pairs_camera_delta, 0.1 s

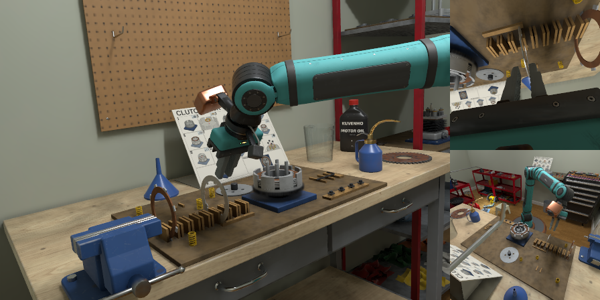R -2 50 872, -26 76 60, -81 18 -57, 16. Camera 361, -8 -98 -19

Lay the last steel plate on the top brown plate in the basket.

position x=-5 y=+13 z=+9 rotation rx=+0.4 ry=-0.1 rz=+0.2
